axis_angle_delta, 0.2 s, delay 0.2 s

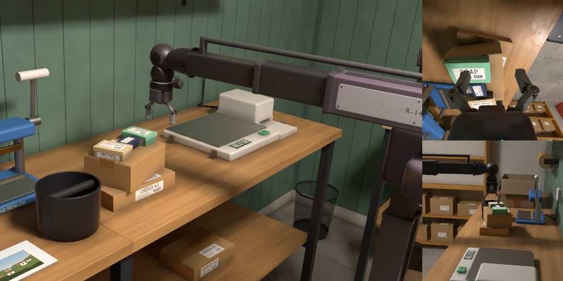R 154 -825 1094, 0 0 -100, -20 98 0, 70. Camera 1217 136 1581, -76 -55 -35, -61 79 7

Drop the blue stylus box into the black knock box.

position: 8.5 -2.0 0.0; rotation: 0.11 -0.03 0.99 3.2
